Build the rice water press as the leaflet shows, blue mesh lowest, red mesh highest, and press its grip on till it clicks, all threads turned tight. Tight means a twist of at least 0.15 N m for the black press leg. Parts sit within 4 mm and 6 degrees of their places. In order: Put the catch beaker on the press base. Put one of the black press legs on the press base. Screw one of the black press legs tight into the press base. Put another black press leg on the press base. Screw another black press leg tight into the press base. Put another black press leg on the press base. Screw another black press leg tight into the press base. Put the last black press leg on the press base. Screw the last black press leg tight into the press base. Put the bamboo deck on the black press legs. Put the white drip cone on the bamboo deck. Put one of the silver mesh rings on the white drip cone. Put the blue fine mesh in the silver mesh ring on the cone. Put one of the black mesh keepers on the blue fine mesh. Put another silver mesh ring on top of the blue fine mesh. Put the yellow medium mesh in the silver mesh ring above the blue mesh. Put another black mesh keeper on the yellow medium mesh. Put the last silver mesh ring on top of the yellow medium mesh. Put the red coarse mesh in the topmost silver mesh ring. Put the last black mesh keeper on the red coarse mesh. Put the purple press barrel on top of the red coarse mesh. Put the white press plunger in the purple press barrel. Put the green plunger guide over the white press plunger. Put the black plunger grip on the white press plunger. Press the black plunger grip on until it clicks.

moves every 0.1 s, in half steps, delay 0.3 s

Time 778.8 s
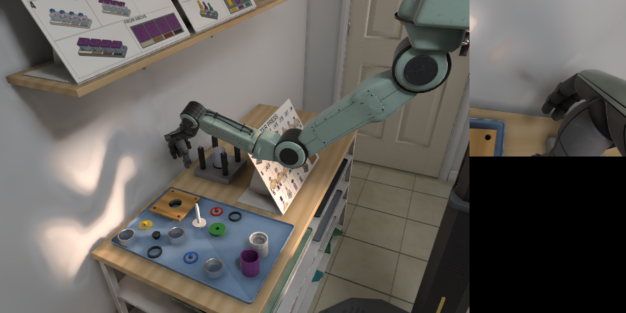C532 R439682536500600501443499582066t519513649i531599650m508599650r487548579e538641481

R460546452499466501500
R464544462499470501500
R473540473499476501500
R483532483499484501500
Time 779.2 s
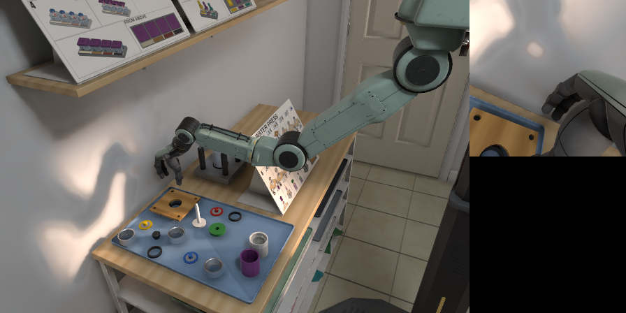C532 R429693522500600500423500564066t519513649i531599650m508599650r487548579e536641478

hold
R500502500
R501500501500500500500
R500500500
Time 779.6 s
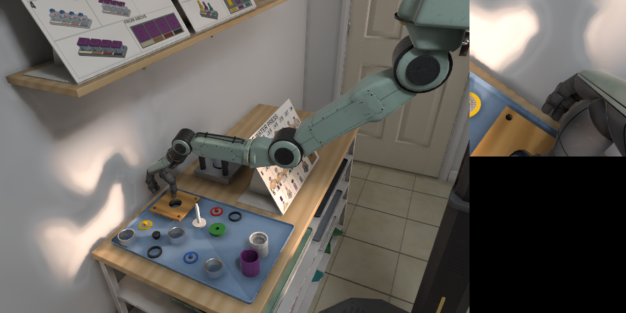C532 R423702515500600500412500548066t519513649i531599650m508599650r487548579e533638478

hold
R500510500t500505500i500497500m500497500
R500530503t500507500i500495500m500495500
R500544503m500495500
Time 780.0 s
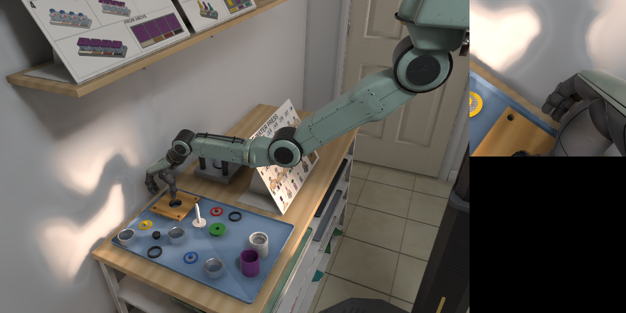C532 R423702515500600500412500548066t519513649i531599650m508599650r487548579e533638478

R501538501t500505500i500495500m500495500
R500524500t500504500i500495500m500495500
R500510500i500495500m500495500
R500502500t500504500i500494500m500495500
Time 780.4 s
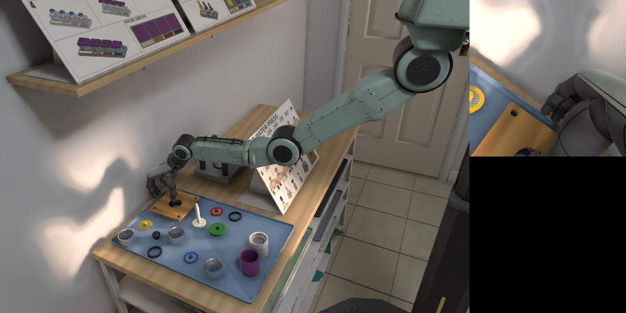C532 R423708516501600500412501548056t519519649i531594650m508594650r487548579e532636478

Rt500504500i500494500m500495500
Rt500504500i500494500m500495500
Rt500499500i500499500m500495500
Rt501506499i500497499m500498499
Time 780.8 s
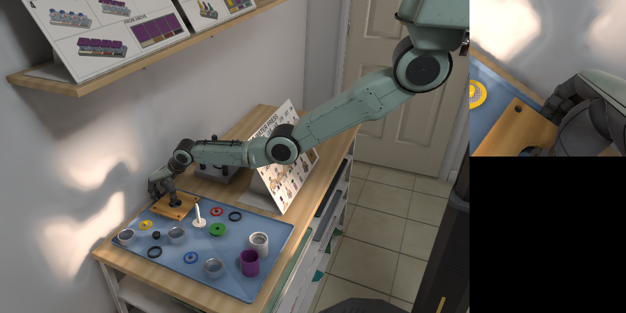C532 R423711516500600500412500548046t519523649i531588650m508588650r487548579e531635478

Rt501513497i499494498m500496498r500500497
R500498500t502521496i499492498m500494498r500500496
R500492500t501519496i499492498
R500484500i499490498m499492498r500500497
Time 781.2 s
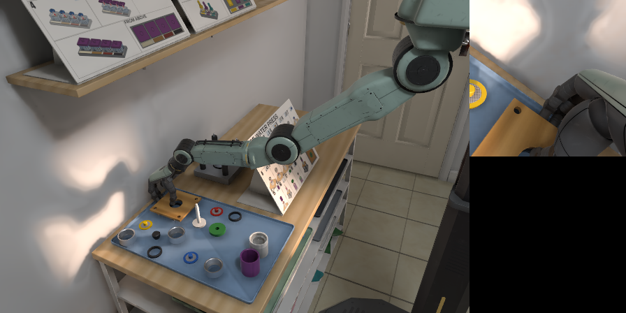C532 R423711516500600500412500548042t519524649i531585650m508585650r487548579e531635478

R500474500r500500497
R500472500r500500497
Rr500501497
R500496500r500501497
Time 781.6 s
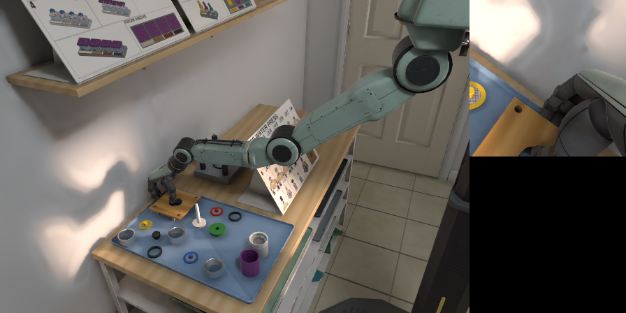C532 R423709516500600500412500548040t519526648i531585650m508585650r487549575e532636478

hold
Rr500501497
R503490503
R511466508500504500500
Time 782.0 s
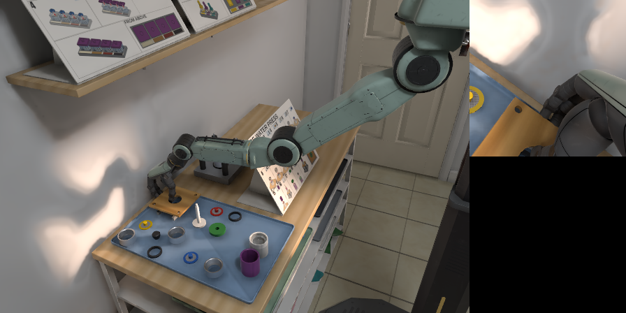C532 R423706516500600500412500548040t519526648i531585650m508585650r487549571e532637478

R524446515500508500500r500502499
R539432526500510500500
R549426539500512500500
R552426547499512499500
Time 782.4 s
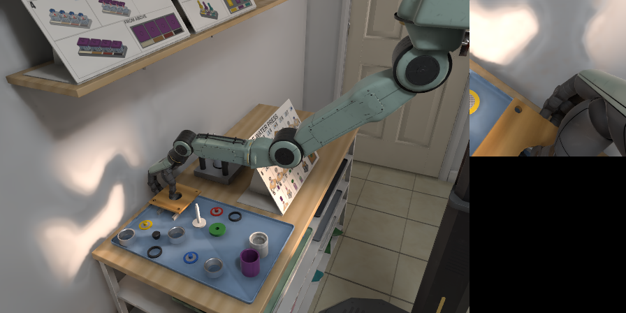C532 R424701517500600500413500550040t519526648i531585650m508585650r487550568e534638478

R552432553499510499500
R549434562500508497500
R548442569500506497500
R542448577
